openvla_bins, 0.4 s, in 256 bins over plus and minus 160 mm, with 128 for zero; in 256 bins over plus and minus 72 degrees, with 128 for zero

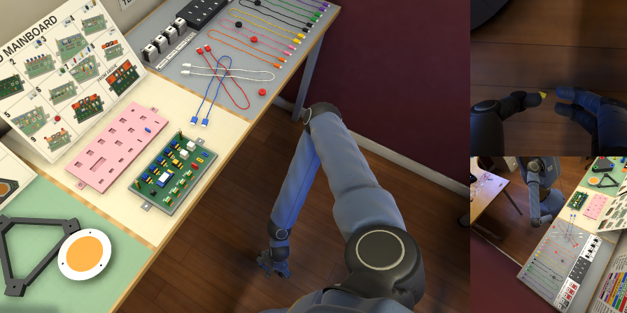R 161 491 1543, -2 53 85, -84 -47 27, 21, tips 0 -23 159, 15 21 160, -15 21 160. Base. Camera 1618, 3 -52 -85

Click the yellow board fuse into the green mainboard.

137 137 138 128 128 128 36 128 128 128 128 128 128 128 128 128 128 128 128
